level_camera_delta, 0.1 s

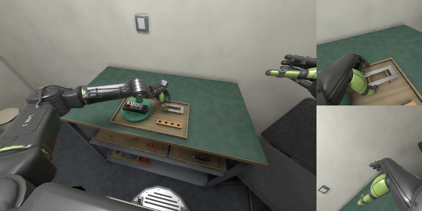R 340 158 296, -57 18 80, 81 -3 58, 96, tips 15 -12 123, 21 106 124, 4 106 125, -13 107 122, -28 104 102. L 53 453 441, 49 86 -11, -23 0 -97, 42, tips 15 -8 124, 15 -86 126, 7 -44 74, -10 -40 66, -22 -39 60. Base. Camera 513, 0 73 68, 100 0 0

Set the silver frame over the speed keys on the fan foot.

R500500500500500500500 L500505500t500500500i500500500m500500500l501500500 B500500500
